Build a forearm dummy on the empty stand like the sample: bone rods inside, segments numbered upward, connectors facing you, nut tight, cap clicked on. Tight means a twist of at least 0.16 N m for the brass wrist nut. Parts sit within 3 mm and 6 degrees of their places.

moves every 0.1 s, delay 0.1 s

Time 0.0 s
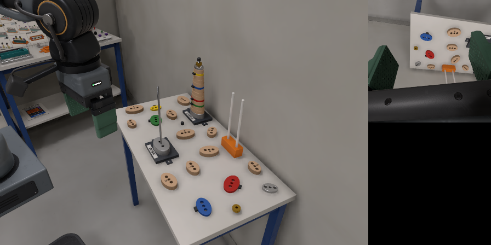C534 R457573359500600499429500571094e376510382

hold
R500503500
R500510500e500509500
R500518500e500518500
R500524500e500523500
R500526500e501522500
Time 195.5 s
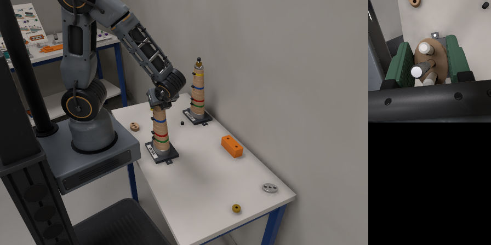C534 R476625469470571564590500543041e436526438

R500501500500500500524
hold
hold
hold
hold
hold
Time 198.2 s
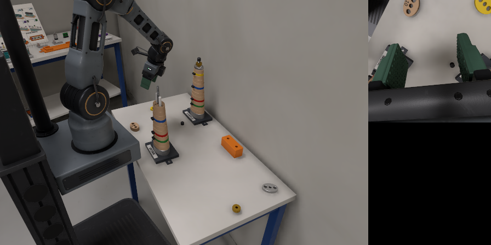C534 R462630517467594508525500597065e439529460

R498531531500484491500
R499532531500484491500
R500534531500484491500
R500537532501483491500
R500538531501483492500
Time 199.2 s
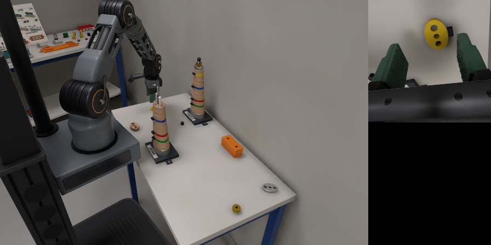C534 R461667549496600498468500595065e444553496

R501515503
hold
hold
hold
R500509499
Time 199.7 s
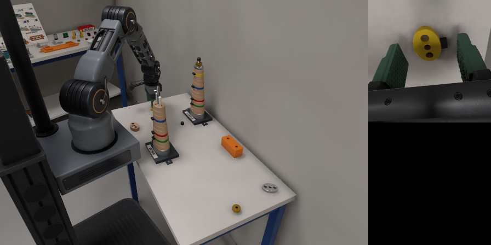C534 R461674551499600500461500592065e444558500

R499516498
R499518498
R500514499
R500508499
R500503500
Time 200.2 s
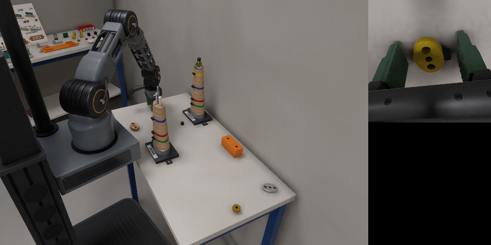C534 R461680551499600500461500592065e445562502

hold
hold
R501500500500500499478
hold
R500500500
hold
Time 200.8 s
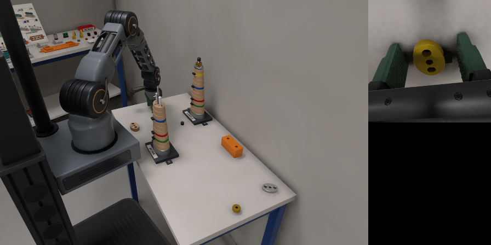C534 R461681551500600500461500592065e445563502

hold
hold
hold
hold
R500498500
R500490500
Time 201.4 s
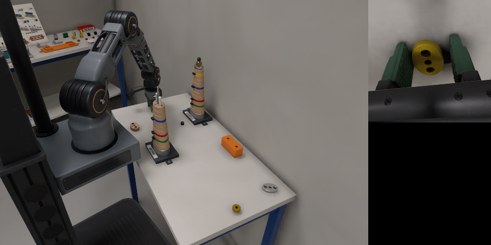C534 R461681551500600500461500592048e445563502

R500480499500499500500
R502470492500494500500
R503465484500490500500
R504466481500489500500
R503473482499490500500
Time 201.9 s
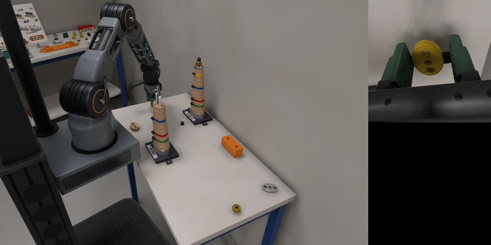C534 R462670548500600501454500589048e444554496

R502485489499494501500
hold
hold
hold
R502487492500495499500
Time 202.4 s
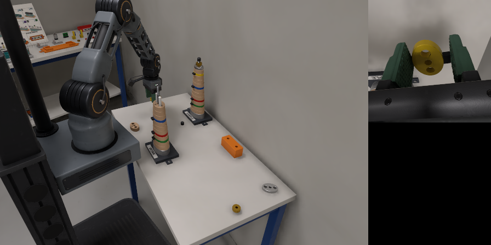C534 R463663543499600500446500584048e443548491

R504473482500489499500
R505463475500485500500
R506461471500483501500
R506460470500482500500
R506459469499481500500
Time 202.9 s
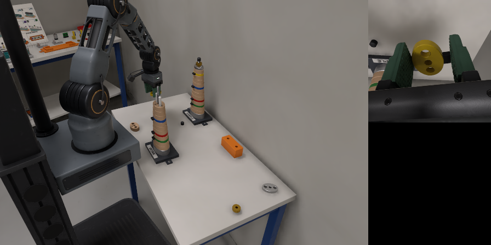C534 R465649534500600500431500572048e441538479

R506462471499481500500
R506463471499481500500
R506463469500481500500
R506463469500481500500
R507464469499481500500
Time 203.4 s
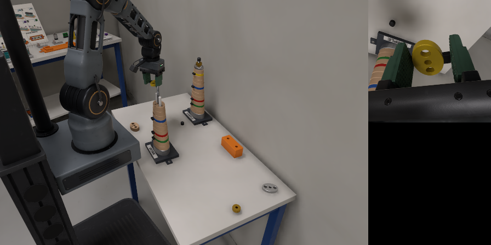C534 R468629518500600500410500545048e434528458

R507465469499481500500
R507466467499481500500
R507467466499481500500
R508467465500481500500
R508469463500481500500
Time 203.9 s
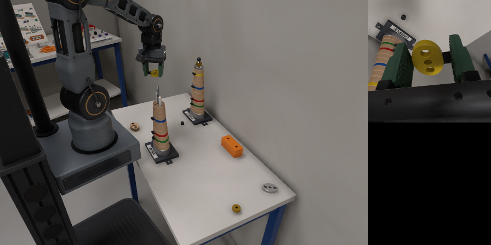C534 R472610501500600500401500512048e424525440

R508470459499481500500
R509474457499481499500
R510481452500481499500
R510491449500482500500
R508505454499484500500
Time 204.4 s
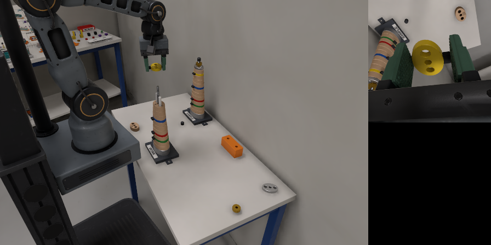C534 R476596479500600501403501477048e410526429

R507516462499486500500
R505521475499490499500
R503519487499494499500
R501511496
hold
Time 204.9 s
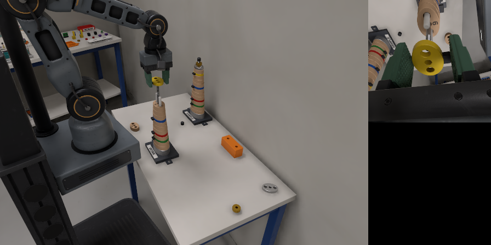C534 R479603463500600500410500457048e404527431

R500500500500500500500
hold
hold
hold
R500502500500500500509
R501504501500501500500
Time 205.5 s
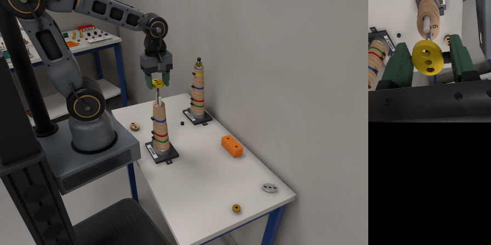C534 R479604462500600500410500456048e404527431

R501506501
R500507500
R500509500
R500510500499500500500
R500509500495500498500
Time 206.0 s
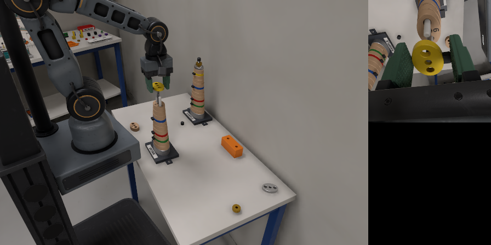C534 R479608463500600500410500457049e406527432

R500507500491500495500
R500508500487500493500
R500510500484500493500
R500512500483500492500
R500511500482500491500
